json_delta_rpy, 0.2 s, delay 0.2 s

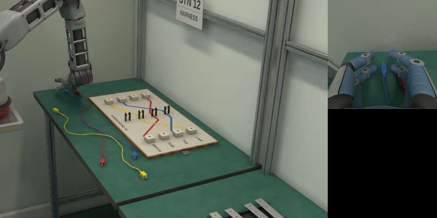R 668 443 47, 0 90 -43, 100 0 -1, 25, tips 18 -20 147, 18 21 147, -18 27 148, -18 -21 147. Base. Camera 54 -1577 817, 45 80 -39, 88 -48 4

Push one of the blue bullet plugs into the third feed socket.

{"arm": {"position": {"x": -0.6, "y": 0.2, "z": 6.3}, "rotation": {"roll": 0.1, "pitch": 0.4, "yaw": 0.0}}}
